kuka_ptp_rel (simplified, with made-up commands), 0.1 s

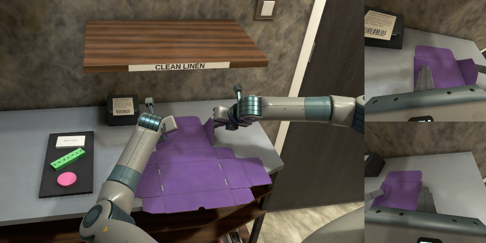R joints 81 35 -93 92 -139 62 -88, 821 -193 46, 69 1 -72, -26 -93 -26, 0. L joints 60 13 -54 69 46 -55 38, 865 -4 24, 60 -43 -67, -22 -90 37, 0. Torso joints 667. Base. Camera -70 409 827, 72 -37 -59, -42 -90 6

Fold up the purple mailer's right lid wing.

R: PTP_REL {A1 -1.00, A2 -1.16, A3 0.40, A4 -1.15, A5 -1.02, A6 -1.11, A7 1.17}
R: GRIP(0.1)
L: PTP_REL {A1 -0.02, A2 0.04, A3 0.01, A4 0.10, A5 -0.03, A6 -0.03, A7 0.05}
